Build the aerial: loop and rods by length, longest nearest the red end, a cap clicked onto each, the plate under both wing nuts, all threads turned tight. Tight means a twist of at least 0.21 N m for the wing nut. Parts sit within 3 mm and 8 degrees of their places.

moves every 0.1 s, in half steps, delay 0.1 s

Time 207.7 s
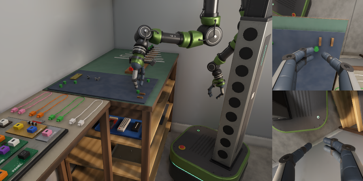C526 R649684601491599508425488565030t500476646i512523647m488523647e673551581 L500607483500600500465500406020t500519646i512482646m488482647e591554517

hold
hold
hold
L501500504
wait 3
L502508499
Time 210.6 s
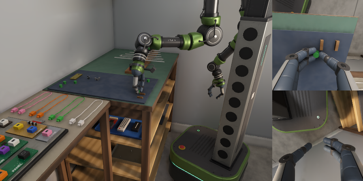C526 R649684601491599508425488565030t500476646i512523647m488523647e673551581 L500616483500600500465500406005t500510645i512488646m488488646e591554517

hold
Lm500508497
hold
hold
L502490499
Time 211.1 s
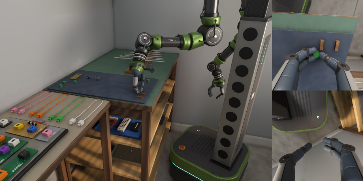C526 R649684601491599508425488565030t500476646i512523647m488523647e673551581 L500616483500600500465500406005t500511645i512488647m488489647e591554517

L502478499
L502458501500502500500
L501438504
L503416519501504498500
L506404541501506498500
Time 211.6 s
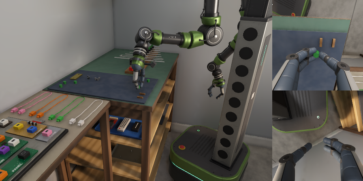C526 R649683601491599508425488565030t500476646i512523647m488523647e673551581 L501607483500600500464500407005t500511645i512488647m488489647e592554517

L511420577500510500500
L516444612500510500500
L519472633502512501500
L521488642502512499500
L520498644502514499500
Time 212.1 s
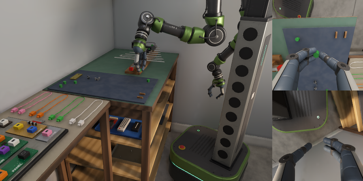C526 R649684602491599508425488565030t500476646i512523647m488523647e673551581 L503593505500600500457499410005t500511645i512488647m488489647e595553514

L520502646502514499500
L518502645502514501500
L520502646502514501500
L520500646502514501500
L520500646502514499500
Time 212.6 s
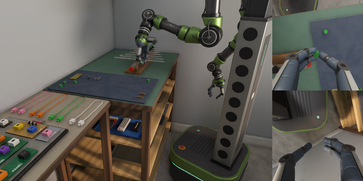C526 R649683601491599508425488565030t500476646i512523647m488523647e673551581 L507593537499600499447499415005t500511645i512488647m488489647e591554509

L520500646502514499500
L520500646502516499500
L520500646502516499500
L520500646502516499500
L519500648502514499500
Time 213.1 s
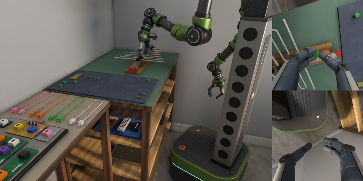C526 R649684602491599508425488565030t500476646i512523647m488523647e673551581 L512593570500600500437500422005t500511645i512488647m488489647e578554517

L520500646500514500500
L520498646500514500500i500507496
L520498644502514501500
L521496642502514499500
L521496642502512499500
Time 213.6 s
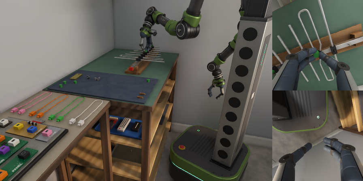C526 R649684602491599508425488565030t500476646i512523647m488523647e673551581 L516594603500600499429499429005t500511645i512489646m488489647e568551538

L521496640502512501500
L520498638502510501500
L519498623502510501500
L516500604
L511512567502504501500
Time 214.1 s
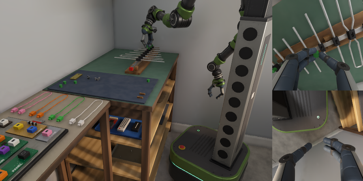C526 R649684602491599508425488565030t500476646i512523647m488523647e673551581 L520594634500600499423499436005t500511645i512489645m488489647e563539562

L505524535
L501524511502502499500
L500518500
hold
hold
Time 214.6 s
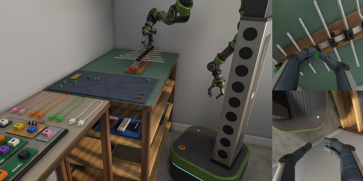C526 R649684602491599508425488565030t500476646i512523647m488523647e673551581 L521598641500600500422500437005t500511645i512489645m488489647e562533571

L501500498
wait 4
L501498496i500506498
hold
L501498496
hold
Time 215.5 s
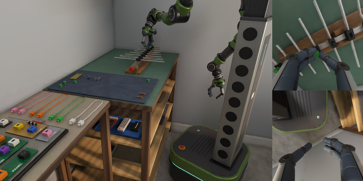C526 R649684602491599508425488565030t500476646i512523647m488523647e673551581 L521598641500600500422501437005t500511645i512489646m488489647e562534570

hold
L497502495503500503500
L497508495507500504500
L497512495
L499514496506500502500
L499510498
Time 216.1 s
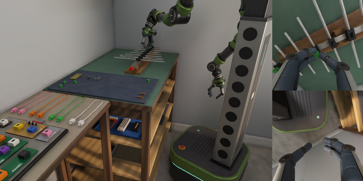C526 R649684602491599508425488565030t500476646i512523647m488523647e673551581 L521600641499600503422501437005t500511645i512489646m488489647e562535568

L501510498
L501508498
hold
L501502496
hold
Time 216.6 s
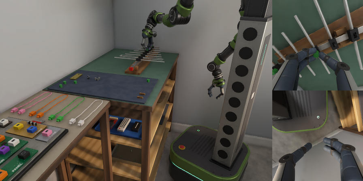C526 R649684602491599508425488565030t500476646i512523647m488523647e673551581 L520602641499600505422502437005t500511645i512489646m488489646e562536568

hold
hold
L501500498t500495499i500505499m500506498
Lt500498499i500502499m500502499
Lt500501500i500499500m500499500
Lt500502500i500498500m500498500
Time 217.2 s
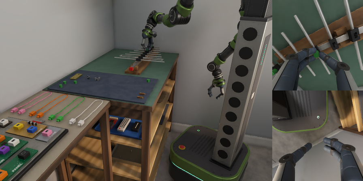C526 R649684602491599508425488565030t500476646i512523647m488523647e673551581 L520602641499600504422502437006t500511646i512488646m488488647e562536568

Lt500503500i500497500m500497500
Lt500504500i500496500m500496500
Lt500506500i500494500m500495500
Li500496501
Li500499501m500498500
